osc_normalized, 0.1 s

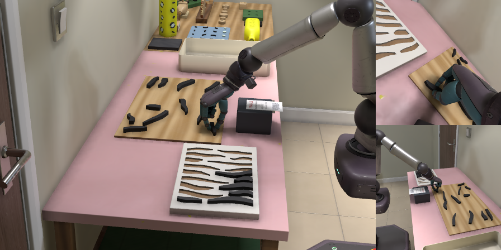R 540 -16 27, 0 0 -100, 95 33 0, 3, tips 15 34 124, 16 59 125, 7 44 71, -10 40 63, -21 39 57. Base. Camera 428 1575 774, 11 -90 -42, -99 -13 2

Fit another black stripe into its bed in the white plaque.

[-0.003, 0.001, 0.056, 0.000, 0.001, -0.007, 0.99, 0.000, 0.000, 0.000, 0.000, 0.000, 0.000, 0.000, 0.000, 0.000, 0.000, 0.000, 0.000, -0.001, 0.001, -0.007, 0.000, 0.000, 0.000]
